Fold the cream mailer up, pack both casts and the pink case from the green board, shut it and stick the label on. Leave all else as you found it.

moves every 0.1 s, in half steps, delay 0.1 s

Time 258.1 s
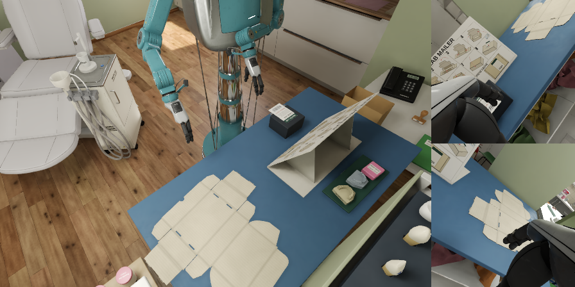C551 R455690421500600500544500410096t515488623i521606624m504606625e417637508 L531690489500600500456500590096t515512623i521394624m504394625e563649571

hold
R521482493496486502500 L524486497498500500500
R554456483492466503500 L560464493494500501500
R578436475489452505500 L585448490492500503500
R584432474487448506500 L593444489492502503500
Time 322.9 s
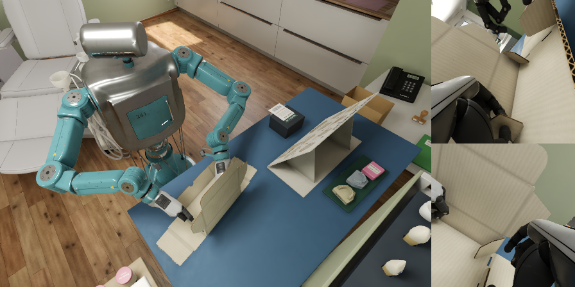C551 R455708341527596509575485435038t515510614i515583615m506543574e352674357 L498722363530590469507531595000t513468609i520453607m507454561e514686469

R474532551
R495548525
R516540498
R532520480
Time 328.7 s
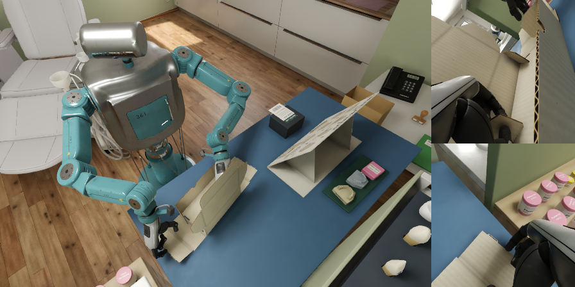C551 R448715317547587515455538419040t515510614i515587615m506543574e371675359 L498722363530590469507531595000t513468609i520453607m507454561e514686469

R518488516504498498500i501490499
R530474529504496498500i501489500
R537472538
R541480543i501489500
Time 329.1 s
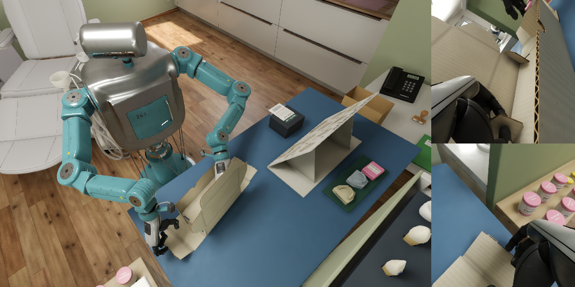C551 R450711320547587516456539419039t515510614i515585614m506543574e373673359 L498722363530590469507531595000t513468609i520453607m507454561e514686469

R544494547
R537500538i500498501 L498530500
R509492505i500505501
R478488470i499507501
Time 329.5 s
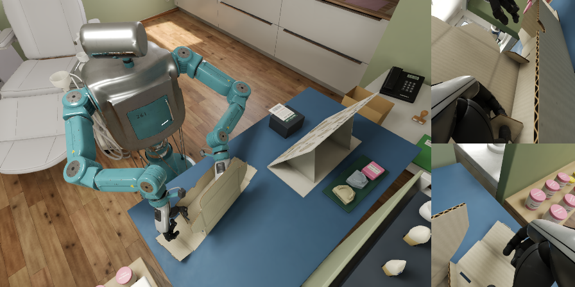C551 R458708328547586517457540419034t515510614i516575615m506543574e377672361 L498722363530590468508531595000t513468609i520453607m507454561e514686469

R457500443i499507500
R450520431
R457548441
R469568457e476520499
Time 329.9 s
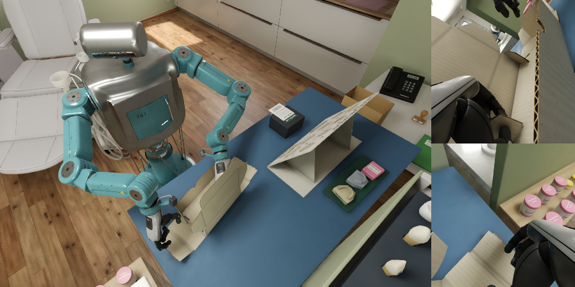C551 R449709317548586517457540419038t515510614i515583615m506543574e371673359 L498722363530590468508531595000t513468609i520453607m507454561e514686469

R490570483
R511558509
R530534533
R539510544
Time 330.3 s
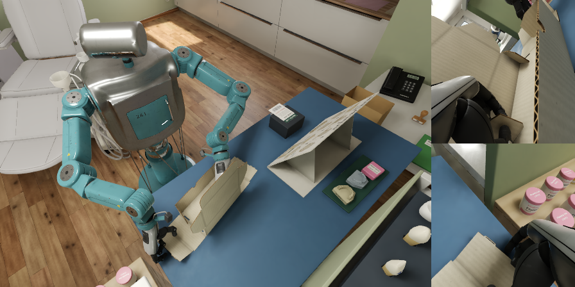C551 R448722316548586517457540419038t515510614i515583615m506543574e371678360 L498722363530590468508531595000t513468609i520453607m507454561e514686469

R537486544
R535470542
R537458542i501493501
R535452538i501490501
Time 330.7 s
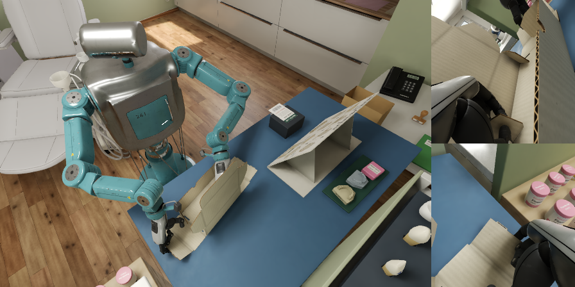C551 R454718324547587516456539419042t515510614i514592615m506543574e375676361 L498722363530590468508531595000t513468609i520453607m507454561e514686469

R537450538i502486500
R539452542i503481500m500502502
R542454547i503476500e531474504
R537458542i504471500
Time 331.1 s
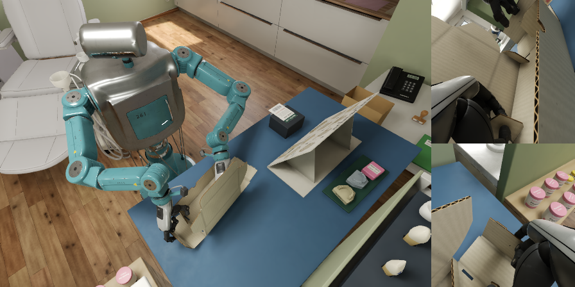C551 R459707331547587515455538419046t515510614i513601613m506542572e380671362 L498722363530590469507531595000t513468609i520453607m507454561e514686469

R511478509i504467500
R480498470i505464498m501503503
R459510444507496495500i504467496
R450500431507498493500i504474495
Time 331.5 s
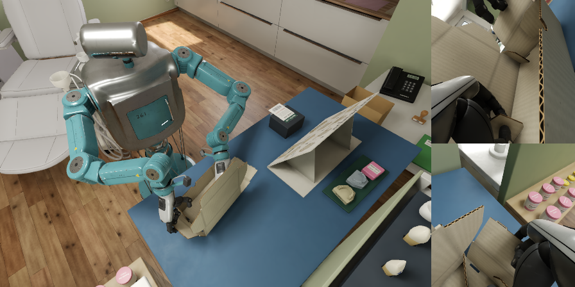C551 R459703330546587516456539419038t515510614i515586616m507541572e378670360 L498721363530590468507531595000t513468608i520453607m507454561e514686469

R443500424507496493500m499505505
R438500421505496493500i504479494m499506507 L502534502
R432496415503498494500m499507508e454488487
R432494415503498494500i503483494m499508509 L513540507
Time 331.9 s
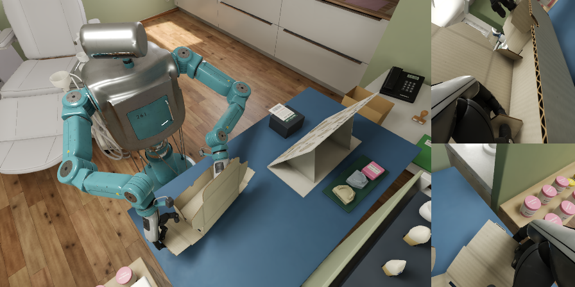C551 R448704317550584523460546421034t515510614i516579616m507540569e371670358 L496720362529590467509532594000t515466608i520453607m507454560e513686468

R451494439i502484494m499508510 L517538506
Ri502485494m499509510 L511532505
Ri502486494m499510511 Lt510489491i500498501
Ri502487495 L509532505i499495504
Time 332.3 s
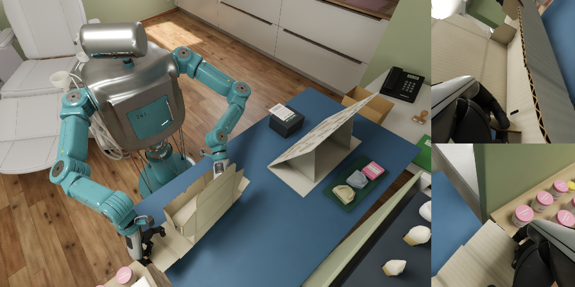C551 R442703309551582526461549422035t515510614i516579615m507540569e369668358 L497721362531589467510531595000t509466608i523466597m507454561e514686468

Ri502487495m499511511 Lt509490492i498494505
R490498487i502487495m499511511 Lt510492493i499495505m500502503
Ri502487495m499511511 Lt510492493
Rm499511511 Lm500502504
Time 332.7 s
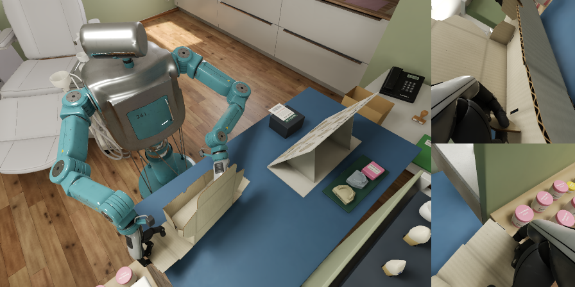C551 R442703309551582526461549422037t515510614i516582615m506541571e369668358 L497721362531589467510531595000t508466608i521460602m507454561e514686468

Rm500511511 Li500499500
R490500487m500512511
R493502491m499512511 L507530505t510493493i500499500
R497506492i502485496m499511511 L505526505
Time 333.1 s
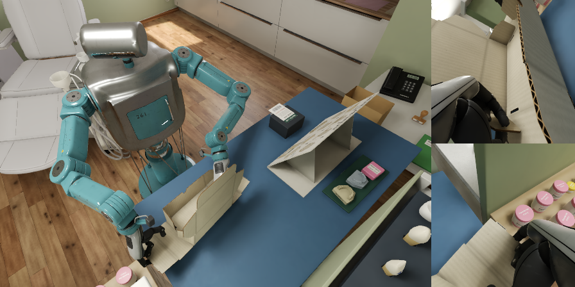C551 R442704309551582526461549422038t515510614i515584614m507542572e369668358 L497721362531589467510531595000t508466608i521459602m507454561e513686468

R499508494m499511511 L505524505
R500512496i502483496m499512511 L505522507
R502518500i503482496 L510522513
R504522504i504481496 L514522518t510493494
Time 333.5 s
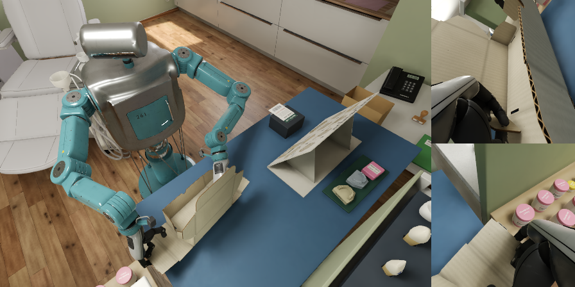C551 R442706309551582526461549422040t515510614i514587614m507543575e369670358 L497721362531589468510530595000t508466608i521458602m507454562e514685468

R507524505i503479496m499512509 L516524520
R507524505 L516524520
R507526507i502478496 L516524520i500500501
R509524509i502477496 L521524522t511494494m500503503
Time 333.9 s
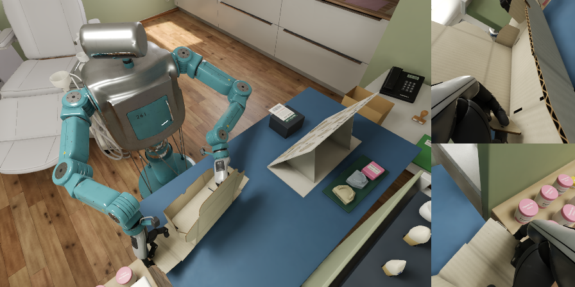C551 R443710311551582526461549422041t515510614i515588614m506544575e369672358 L498721365531589468511530595000t507465608i521458602m507453563e515685471

R513518511i502476495 L523524525
R516514514i503475495 L523526527
R516512516 L523526527i500500499
R518510518i503474495 L523526525t511493494
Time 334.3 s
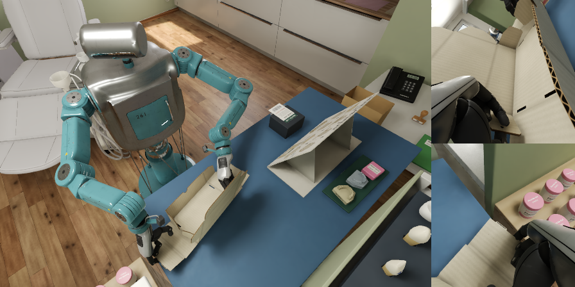C551 R446714314550583526460548422041t515510614i515588615m506544575e370674359 L501721369531589468511530595000t507465607i521458603m507453564e517685476

R520508518i503473494m499510508 L523526525i500501499m500503502
R520508520i503472494 L519526524t511492493
R520510520 Lm500503501
R518510518i503471493 Lt511491493i501501499
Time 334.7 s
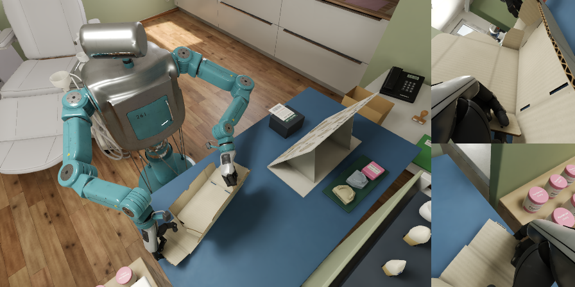C551 R449715317550583525460548422041t515510614i515588615m506544575e372676360 L504720373531589468510530595000t507465607i521459602m506453564e519685479

Ri503470493 L506528503501496508500t511490493i501502499m500503501
Lt511490492i501502498m500503501
Ri504468492m500509507 Li500501499
Ri504467492m500508507 Lm500502500
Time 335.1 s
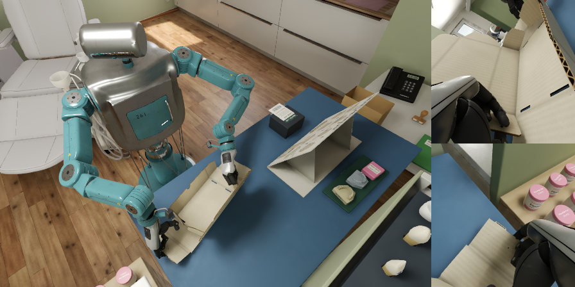C551 R449715318550583524459547422042t515510614i515589615m506545575e372676360 L504720373531590468510531595000t507465607i522460601m506453564e519685480

Ri504467491
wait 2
Lt511489492
Rm499507507
hold
Rm499507506
hold
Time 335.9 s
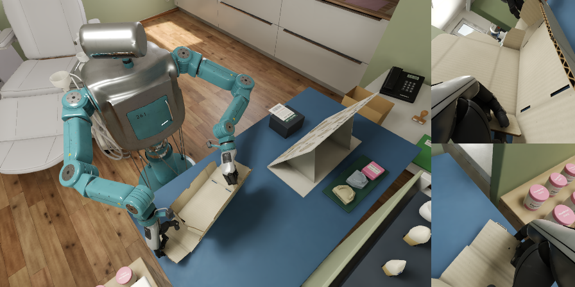C551 R449715318550583524459547422041t515510614i514588615m506544575e372676360 L504720373531590468510531595000t507465607i521460600m506452564e519685480

hold
Rm499507506
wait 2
Rm499506506
hold
Ri505468491
hold
Rm499507505
hold
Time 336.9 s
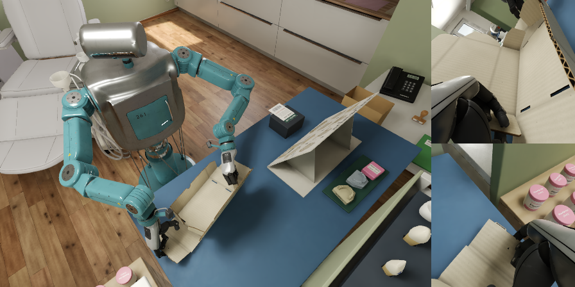C551 R449715318550583524459547422040t515510614i515587615m506544575e372676360 L504720373531590468510531595000t507465607i521460600m506452564e519685480

hold
Rm500506506
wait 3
R514494512490498501500
R518484516481498508500
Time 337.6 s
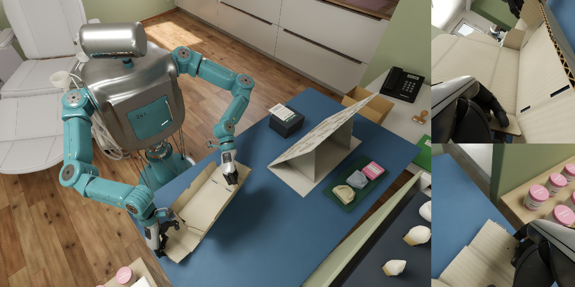C551 R449715318549584523459546421040t515510614i515587615m506544574e372676360 L504720374531590468510531595000t507465607i521460600m506452563e519685480

R520480520477498513500e512484501
R523482521475498513500e516484500
R523486523475498513500e519488504
R523488523475498513500
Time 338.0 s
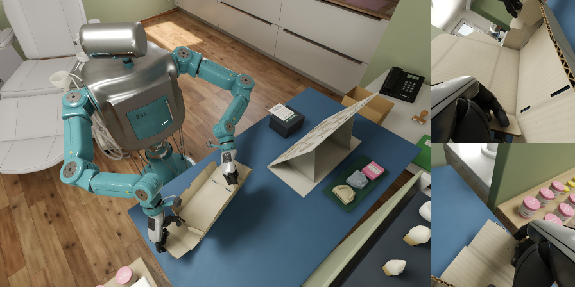C551 R451711321539592508454527415040t515510614i515586615m506543574e376672360 L504720374531590468510531595000t507465607i521460600m506452563e519685480

R523490525475496513500
R523492525475496513500m500507507
R523494527475498513500
R525496527475498513500
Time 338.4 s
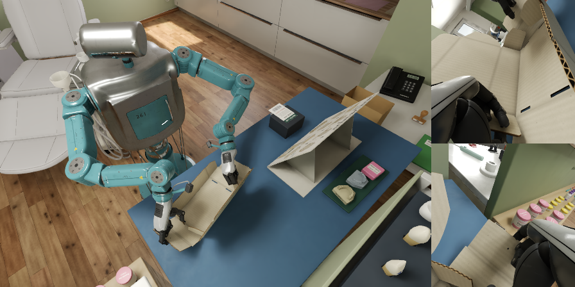C551 R454707324527596492452506412040t515510614i515586615m506543574e382669362 L504720374531590468510531595000t507465607i521460600m506452563e519684480

R525498527476498515500
R523500527478496515500m499507507
R523500527475496513500
R521502526477496513500 Lt511490492
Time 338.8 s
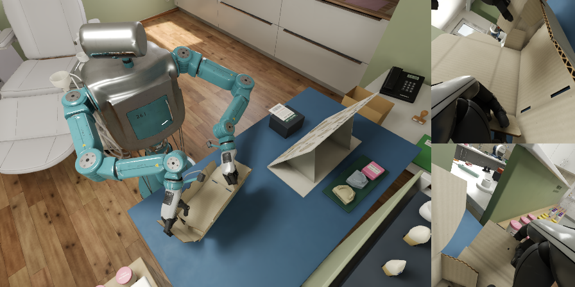C551 R457705329515596475453485413039t515510614i515586615m506543574e390668366 L504720373531590468510530595000t507465607i521460600m506452564e519684480

R516504516485496508500
R511508507
hold
hold
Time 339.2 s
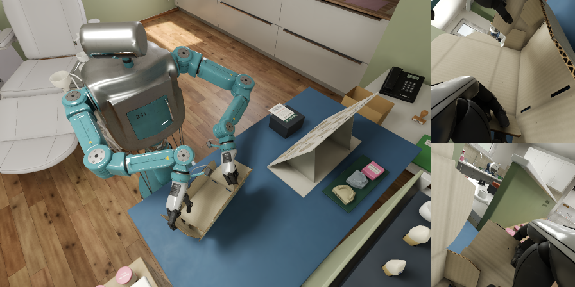C551 R458704331509594466454474415039t515510614i515586615m506543574e393668368 L504720373531590468510530595000t507465607i521460600m506452564e519684480

Rm499508507
hold
Ri500498500m500501500
Rt501497503i499502504
Rt502491508i499509509
Rt501484509i500511508
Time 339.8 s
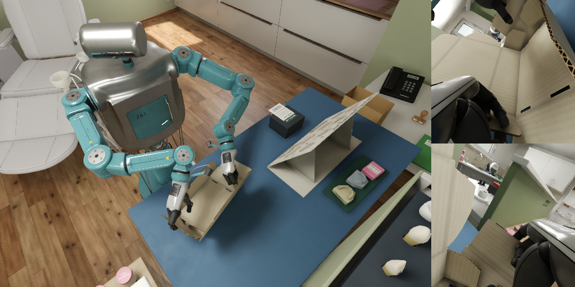C551 R459705331510594466454474415044t516508616i514591618m506543574e393668367 L505721374531590468510530595000t508465607i521460600m506452563e519684480

Rt499483506i501512504 Lt511489492i501501500
Rt498487501i501505501
Rt500494500i501501501 Li500501500
Rt500497499
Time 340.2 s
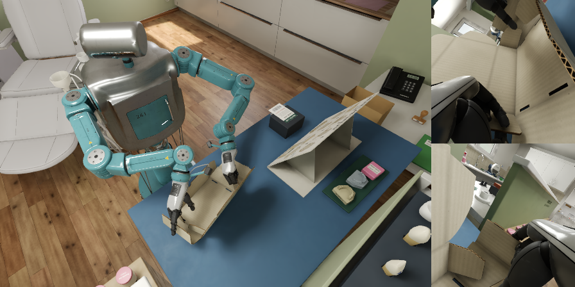C551 R459705331511593466455474415071t515490624i515608622m506543574e393669367 L505721374530590468509531595000t508465607i522461600m506453563e519685480

Ri500496502
Rm500500501 Lm500502500
Ri500493503
Ri500492503m500501502 L502524500
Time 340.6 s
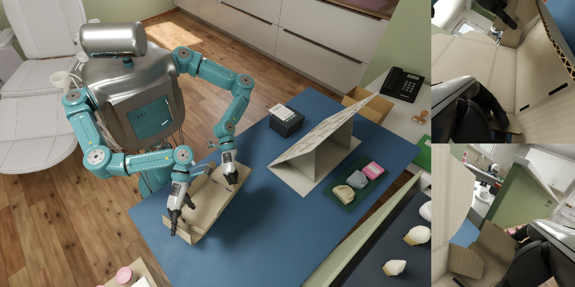C551 R459705331511593466455474415074t515488623i515610622m506543573e392669367 L505721374530590468509531595000t508465607i522461600m506452563e519685480

Ri500492503 L502522502
Ri500491503 L502518504
R502504500 L502516504
R502504502i501491503
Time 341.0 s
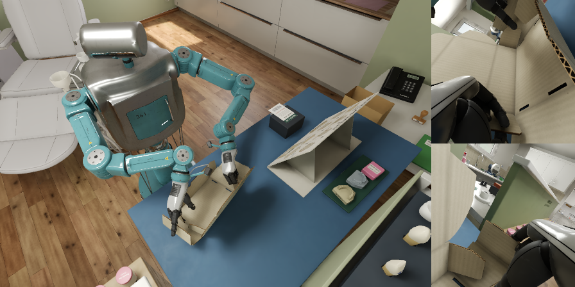C551 R459705331511593466455474415072t515488623i515608623m506542573e392669367 L505721374530590468509530595000t508465607i521461601m506452563e519685480

R504502504m500502503
Ri500492502m500503503 Lm500503500
hold
R502502502
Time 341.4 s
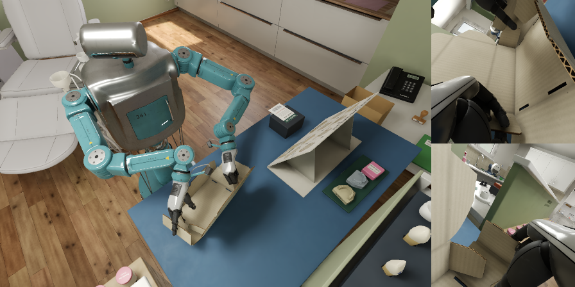C551 R459705331511594466455475415072t515488623i515605623m506543574e393669367 L505721374530590468509530595000t508465607i521460601m506452563e519685480

R504502502 L500516504
R504492502
R502478502i501492502
R500472500503500494500i501490503e495480493
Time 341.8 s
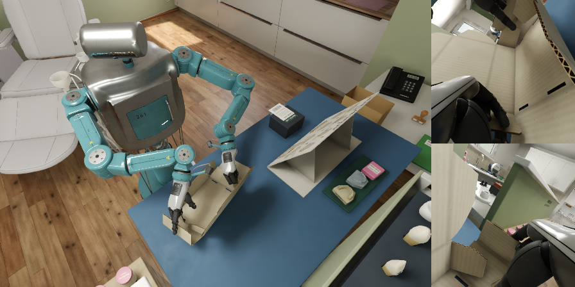C551 R460703332511594467455475415072t515488623i515605623m506543574e394667368 L505721374530590468509530595000t508465607i521460601m506453563e519685481

R498472498509502487500i501489503
R495474495514504478500i501488503
R493476491517504472500i501487503 Lm500502501
R491478489518504468500i501487503m500503503 L500512500
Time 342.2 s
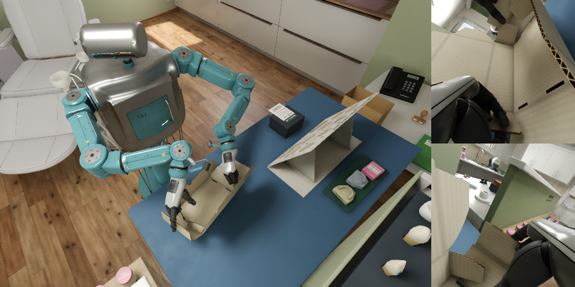C551 R460697332521594473450486414070t515488623i516602624m506543574e389665365 L505721375529590468508530595000t508465607i522460601m506453562e519685481

R491480489520506467500i500488503
R493486493513504476500
hold
Rm500504503
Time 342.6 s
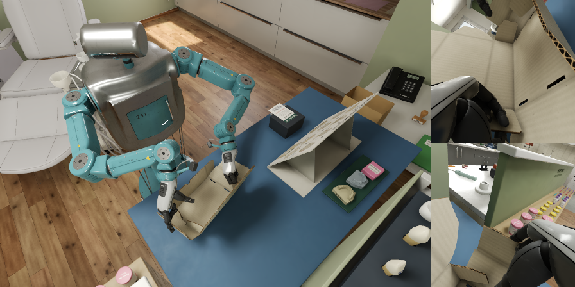C551 R459694330538591482447506416069t515488623i515601625m506543574e384666362 L505722375529590468508531595000t509464606i522461599m506454563e519685481

hold
Rm500504504
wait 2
Ri502488503
R500506500
R500518498m499504505
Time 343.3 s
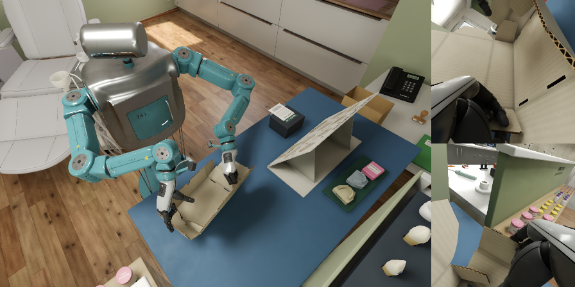C551 R459694330538591482446506416069t515488623i515602625m507543573e384667362 L505722375529590468508531595000t509464606i522461599m506454563e519685481

R500528498
R500532498
R500530498
R500532498 Lt510490493i500500502
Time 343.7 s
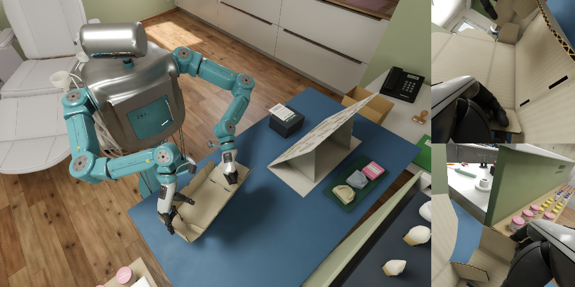C551 R458699330538591482446505416070t515488623i516602625m506543574e383670362 L505721374529590468509530595000t509464606i522461599m506454563e519685481

R500532498m500505504e490508497
R500532498e492512499
R500524498e492510499
R500514500i500487503
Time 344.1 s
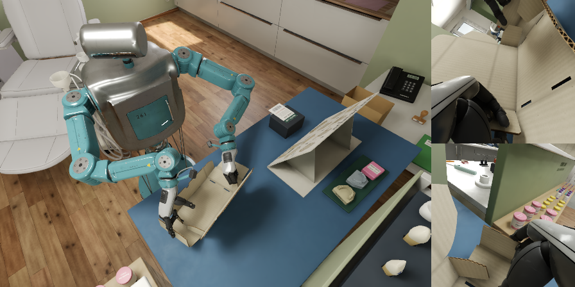C551 R458705329538591482446505416070t515488623i516603624m506544574e382672362 L505721374530590468509530595000t509464606i522461600m506453563e519685481

Ri499487503
hold
hold
Ri500498501
Ri501508497
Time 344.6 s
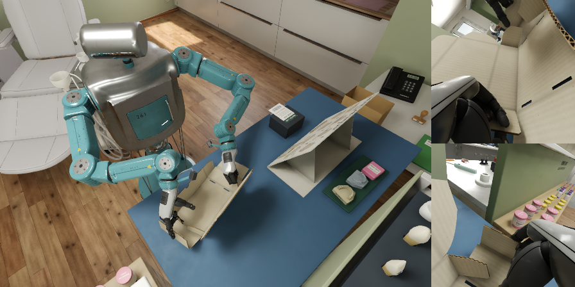C551 R458706329538591482447505416072t515488623i515605624m506544574e382672362 L505721374530590468509530595000t509464606i522461600m506453564e519685481

Ri503506497
Ri504506497
Ri504506497
Ri502506496m500500501
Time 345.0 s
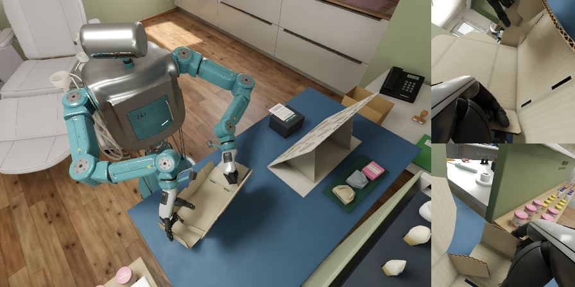C551 R458706329538591482447505415079t515488623i520616619m506548578e381672362 L505721375529590468509530595000t509464606i522461599m506453563e519685481

Ri500506496
Ri496505495
Ri493508493
Ri491510491
